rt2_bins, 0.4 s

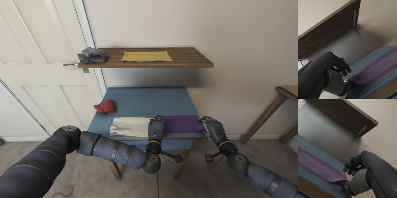R 538 -284 830, 75 15 -64, 64 7 77, 20, tips 15 29 124, 21 64 126, 4 65 125, -12 64 122, -28 68 110. L 537 -68 833, 75 -18 -64, -63 9 -77, 20, tips 15 -29 124, 21 -65 126, 4 -63 125, -13 -64 122, -28 -65 109. Base. Head 0 38. Camera 136 0 1329, 79 0 -62, 0 -100 0

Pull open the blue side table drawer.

0 122 128 131 128 123 128 193 128 128 128 128 127 128 128 128 128 128 129 127 128 128 128 123 129 131 126 123 128 195 128 128 128 128 129 128 128 128 128 128 127 128 128 127 128 128 128 128 128 128
